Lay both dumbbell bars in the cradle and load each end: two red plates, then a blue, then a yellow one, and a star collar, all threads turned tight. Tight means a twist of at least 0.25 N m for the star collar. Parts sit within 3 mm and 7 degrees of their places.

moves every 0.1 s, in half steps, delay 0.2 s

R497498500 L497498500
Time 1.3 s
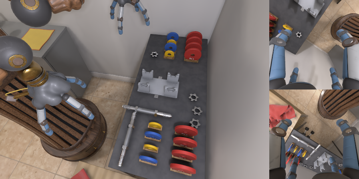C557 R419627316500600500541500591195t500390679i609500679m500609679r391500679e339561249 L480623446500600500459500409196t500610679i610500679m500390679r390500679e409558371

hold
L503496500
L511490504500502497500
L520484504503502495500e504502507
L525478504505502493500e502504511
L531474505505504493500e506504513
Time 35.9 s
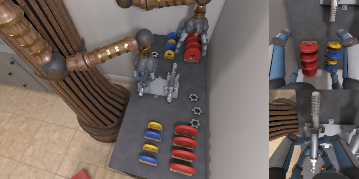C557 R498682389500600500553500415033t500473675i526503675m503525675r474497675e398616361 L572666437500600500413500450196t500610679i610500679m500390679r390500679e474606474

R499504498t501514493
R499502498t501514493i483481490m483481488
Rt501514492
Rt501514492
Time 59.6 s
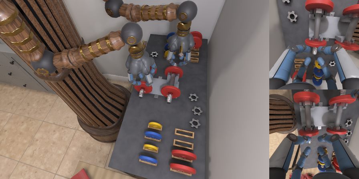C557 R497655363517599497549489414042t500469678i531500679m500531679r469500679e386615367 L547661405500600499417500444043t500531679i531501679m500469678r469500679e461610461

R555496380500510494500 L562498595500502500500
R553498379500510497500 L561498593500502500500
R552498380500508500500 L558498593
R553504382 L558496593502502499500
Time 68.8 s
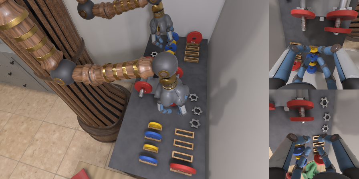C557 R530660323523597495545484412042t500469679i531500679m500531679r469500679e414614349 L533660439522597493419515443042t500531679i531500679m500470678r469500679e419616469

R501506392 L597504574
R503514394500500503500 L597510574502500499500
R504520395502500509500e548478442 L599518570504504505500
R505524397503498516500e558470430 L599524570505506512500
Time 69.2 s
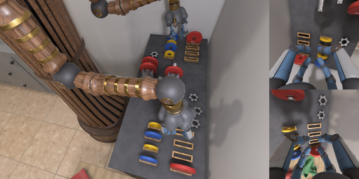C557 R531661299523597494543484411043t500469679i531500679m500531679r469500679e420613343 L556661455522597493420514441042t500531679i531500679m500470678r469500679e438615471

R505526403503494521500 L595526566506508516500
R506526413504494523500 L588524564507510520500
R505530429504496520500 L574526554509510522500
R502534451503496516500 L560534544507508517500
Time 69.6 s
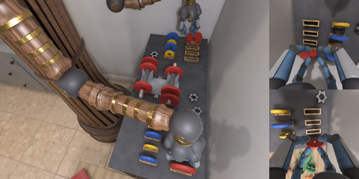C557 R532667277512599497547492412043t500469679i531500679m500531679r469500679e432607329 L577667470514599495417509445042t500531679i531500679m500470678r469500679e464610475

R499540474501498510500 L535542528504504510500
R496542493 L513546512
R494536502 L500540503502500499500
R497524503 L494528500
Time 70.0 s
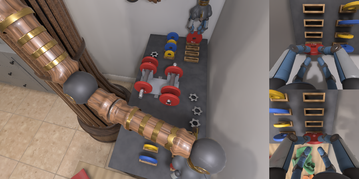C557 R533675265500600501550501413043t500469679i531500679m500531679r469500679e443599318 L591675479500600499413499450042t500531679i531500679m500470678r469500679e486600478

R498512501 L496514498
hold
hold
hold
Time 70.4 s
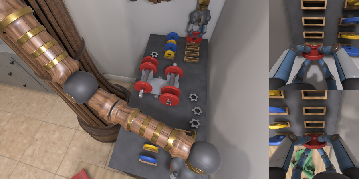C557 R533681265500600500549500413043t500469679i531500679m500531679r469500679e443598318 L591681480500600500413500450042t500531679i531500679m500470678r469500679e487599478

R498498501500516500500t500501500i499500500m500499500r501500500 L496498501500484500500t500499500i499500500r501500500
R497496500500532500500t500507500i493500500m500494500r506500500 L496498501500468500500t500494500i494500500m500506500r507500500
R497496500500524500500t500512500i488500500m500488500r512500500 L497498500500476500500t500488500i488500500m500511500r512500500
Rt500512500i487500500m500488500r512500500 Lt500488500i488500500m500511500r512500500
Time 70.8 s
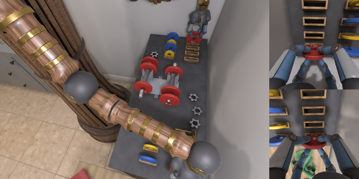C557 R533681265500600500545500411042t500469679i531500679m500531679r469500679e443598319 L591681480500600500416500446041t500531679i531500679m500470678r469500679e487599478

Rt500503500i497501499m500494500r503500500 L498498501t500495500i498500499m500505500r502501499
R498500501499500498500t500503496i491501493m500495495r508499494 Lt500498497i492499494m500505496r508501494
R498500501t500510492i481502487m500486489r519498487 Lt500491492i481498487m500515489r519502487
R498496501t500517489i472502482m500477484r527498482 L498496501t500484488i472498482m500523483r528502481
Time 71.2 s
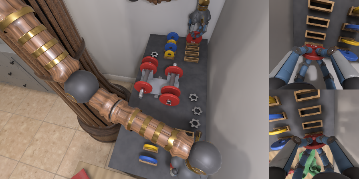C557 R533681265500600500536500407022t500479680i524498681m500521679r476502681e444598319 L591681479500600500422500438022t500520680i524502680m500479679r476498681e487599477

R497486500m501480487r525496484 L498488501i475497485m501520487r525503485
R497474500t500515491i479506487r521493487 L498478501i480494488m503518489r521507488
R497454500i483509490m504481488r519490488 L498462501i483491490m504518488r519509489
R494438505 L497450500m504519488r519510489
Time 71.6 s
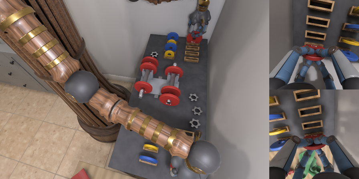C557 R533681265500600500536500407016t500482676i516494675m498517675r483506675e443599320 L591682479499600500422500438016t500518676i516506674m497483674r483494675e486599478

R481432524t500515491i483510490r519489488 L491440492i483490490r519511488
R470428548 L483444483
R455434576t500515490i483511489m505481488r519487487 L469462461i484489489m505519488r519512488
R444444597 L452482439
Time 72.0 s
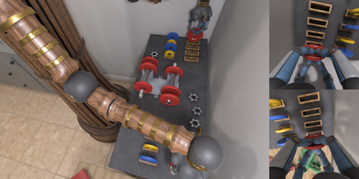C557 R531671267501600499536499407016t500482676i516495675m497517675r483505675e440601322 L591674479500600500422500438016t500518676i516505675m497483675r483495675e485600477

R436462609i483512489r519486487 L441494424t500486491i484488490m506519488r519514488
R436470609 L437498419
R435480611i484514490m506481488r519485488 L437500417
R435490613 L439500415t500485491i484486490r519515488
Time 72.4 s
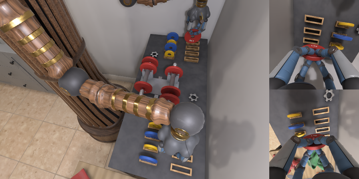C557 R521660287501600499536499407016t500482676i516495675m497517675r483505675e427609334 L581670467500600500422500438016t500518676i516505675m497483675r483495675e476605473

R435498613t499516490i484514490m507481488r519483487 L437500417
R435504613 L436500418t499485490m507519488r519517488
R435516611t499516490i484515490r519482487 L436500418
R438530608 L437498417t499485490i484485490m508519488r519518488
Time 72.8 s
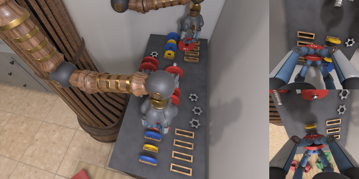C557 R507658311501600499536499407016t500482676i516496675m497517675r482505675e411615348 L568671449500600501422500438016t500518676i516504675m497483675r483495675e465609469

R441542602 L439500418
R444548597t499516489i484516490m509481488r520481487 L443502423
R456546586 L455506433t499484490i484484490m509519487r519519487
R471538570t499516489i484517490 L468508448
